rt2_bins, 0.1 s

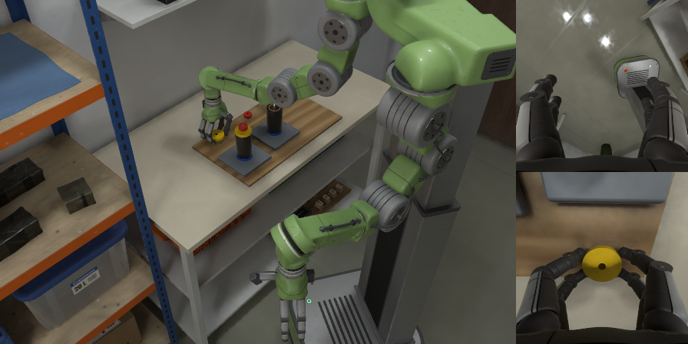R 400 -543 39, 0 0 -100, 83 56 0, 47, tips 19 -31 147, 18 32 147, -18 32 147, -18 -32 147. L 378 334 225, 0 0 -100, -20 -98 0, 126, tips 18 74 147, 18 -74 147, -18 -74 147, -18 74 147. Base. Camera 595 976 1313, -16 -70 -69, -97 24 -2

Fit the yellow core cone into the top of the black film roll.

0 128 128 128 128 128 128 195 128 129 127 128 126 127 128 126 127 128 130 127 128 128 128 128 128 128 0 128 128 128 128 128 128 128 128 128 128 128 128 128 128 128
